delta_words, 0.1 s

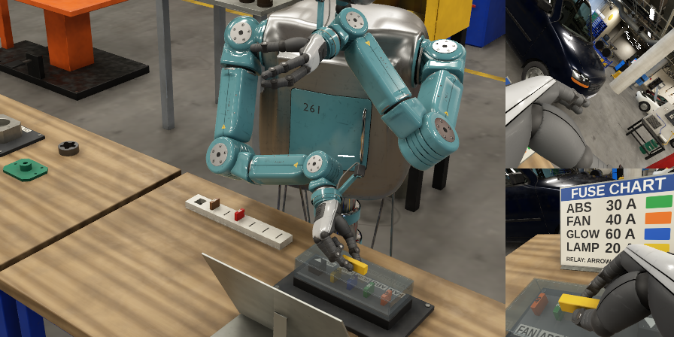R 206 936 1343, 57 66 -49, -66 1 -75, 6, tips 14 32 124, 16 60 125, 7 45 63. L 20 533 1418, -98 10 -17, -18 -15 97, 96, tips 15 12 123, 21 -106 124, 4 -106 125. Base. Camera 1035, 0 47 88, 100 0 0

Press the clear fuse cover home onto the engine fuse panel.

R up 15 tipaway 0 open 12t501489500i500511500m500499504 L right 0 B500500500
